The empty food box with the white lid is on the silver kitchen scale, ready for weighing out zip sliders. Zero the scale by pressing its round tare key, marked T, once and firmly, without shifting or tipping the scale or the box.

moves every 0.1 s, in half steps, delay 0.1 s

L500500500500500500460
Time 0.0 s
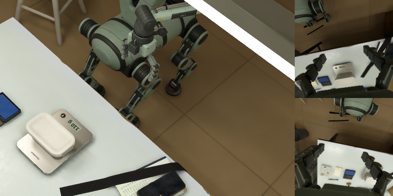C554 R451814593500600500572500430116e428766674 L528824515500600500572500431116e604770552

L484502495499500502460
L458506486494500506460
L430512477490500507500
L410518471487500512460
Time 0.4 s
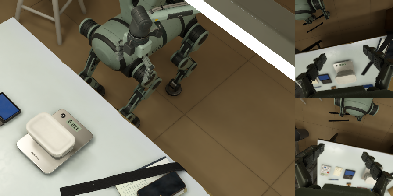C554 R451813593500600500572500430116e428766674 L522825512498600497572500431111e601770551

L400524468486500515460
L400528466486500515460
L400532468484500515460e442514476
L402536467484500515460e448524472
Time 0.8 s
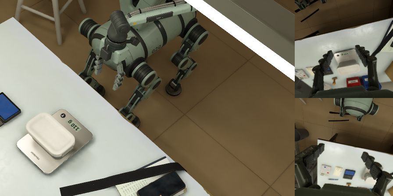C554 R451814593500600500572500430116e428766674 L497831505487598486572499431070e583768547

L407544468484500517460e451532469
L407550470484502517460e451536471
L416554471486502515460
L428554476488500514470
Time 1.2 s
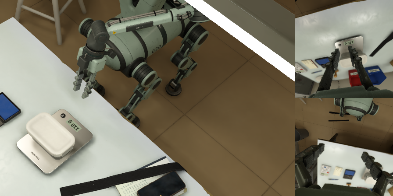C554 R451814593500600500572500430116e428766674 L477842498477594476572500430016e571775541

L444548482489500512500
L458542486490500509500
L474526491494500508500
L491510497
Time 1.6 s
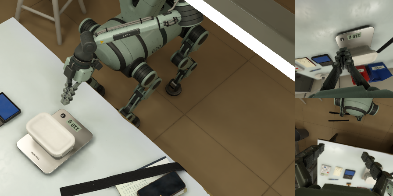C554 R451814593500600500572500430116e428766674 L467851495471591470572500430000e564778540

hold
hold
L499504498
L496520495
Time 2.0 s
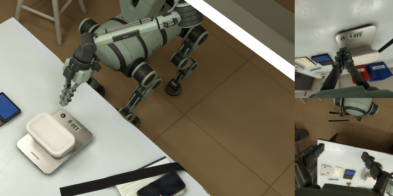C554 R451813593500600500572500430116e428766674 L467851495470591470572501430000e564778539

L493538492
L493550492
L494552494
L497544497
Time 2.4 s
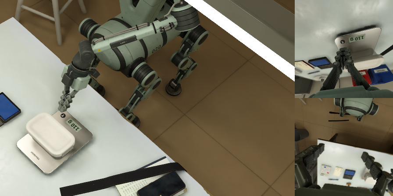C554 R451814593500600500572500430116e428766674 L466861493470591470572500430000e561782538

L499534498
L500526500
L501524502
L500514500
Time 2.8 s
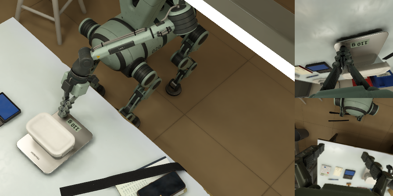C554 R451813593500600500572500430116e428766674 L466867493470591470572500430000e560784537

hold
hold
L500488500499500498540
L501464502499500498540
L504438507500500500540
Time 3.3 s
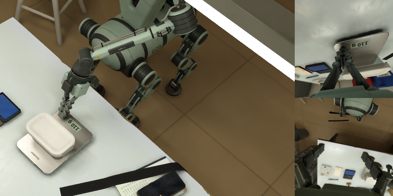C554 R451814593500600500572500430116e428766674 L466866493471591470572500430000e561783537

L514422512500500500540
L527418527500500500540
L540422542500500500540
L550430554500500500540
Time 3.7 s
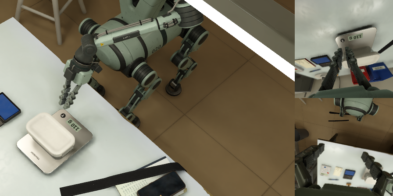C554 R451814593500600500572500430116e428766674 L470849498470590469572500430024e570775541

L556440558502500499540
L551456551502500499540
L540472542502500499540
L522488523501500498540
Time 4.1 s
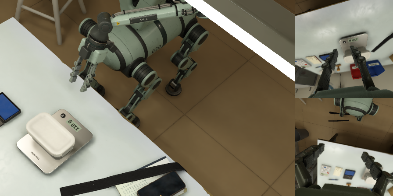C554 R451813593500600500572500430116e428766674 L481837509470590469572500430053e583770545

L508498506501500498540
L500502500502500499540
L500500500500500500529
hold
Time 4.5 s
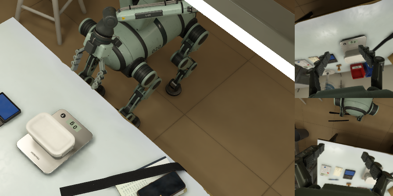C554 R451814593500600500572500430116e428766674 L483836511470591470572500430107e584770546

hold
hold
hold
hold
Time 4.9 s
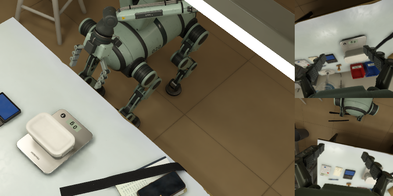C554 R451814593500600500572500430116e428766674 L483836511470590469572500430116e584770546

hold
hold
hold
hold
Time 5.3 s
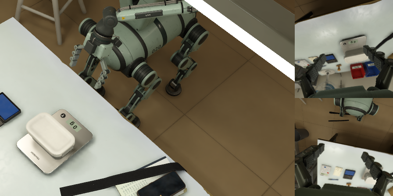C554 R451813593500600500572500430116e428766674 L483836511470590469572500430116e584770546

hold
hold
hold
hold
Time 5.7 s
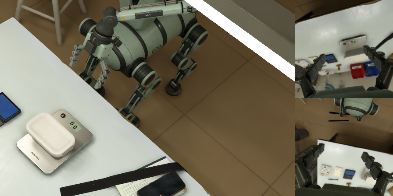C554 R451813593500600500572500430116e428766674 L483836511470590469572500430116e584770546

done
